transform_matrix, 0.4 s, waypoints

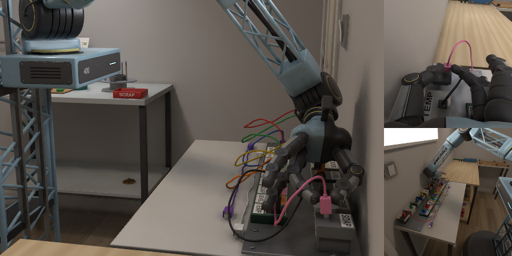R 754 -444 96, 1 -88 -47, -100 -1 0, 13, tips 0 -20 176, 30 95 176, 0 16 178, -30 95 177. Base. Camera 673 -1274 394, -17 96 -22, 98 18 0
matrix: 0.004 -1.000 0.014 0.754 -0.467 -0.014 -0.884 -0.444 0.884 -0.003 -0.467 0.096; gripper: 0.013; thumb: 0.000 -0.020 0.176; index: 0.030 0.095 0.176; middle: 0.000 0.016 0.178; ring: -0.030 0.095 0.177
base: 0.000 0.000 0.000

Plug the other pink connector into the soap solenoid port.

matrix: 0.004 -1.000 0.013 0.754 -0.467 -0.014 -0.884 -0.445 0.884 -0.002 -0.467 0.094; gripper: 0.000; thumb: 0.000 -0.008 0.171; middle: 0.000 -0.002 0.170; ring: -0.030 0.094 0.176
